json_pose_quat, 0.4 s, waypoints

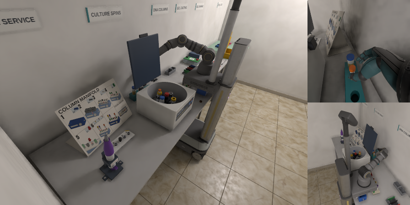R 439 467 906, -48 43 -76, 67 74 -1, 43, tips 13 11 105, 18 67 105, 4 68 105. Base. Camera -283 1313 1517, 44 -66 -60, -81 -59 5
{"arm": {"position": [0.439, 0.467, 0.906], "rotation": [0.322, -0.339, -0.875, -0.121], "gripper": 0.043, "thumb": [0.013, 0.011, 0.105], "index": [0.018, 0.067, 0.105], "middle": [0.004, 0.068, 0.105]}, "base": [0.000, 0.000, 0.000]}

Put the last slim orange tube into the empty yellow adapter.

{"arm": {"position": [0.434, 0.482, 0.881], "gripper": 0.033, "thumb": [0.013, 0.019, 0.104], "index": [0.018, 0.061, 0.105], "middle": [0.004, 0.064, 0.105]}}
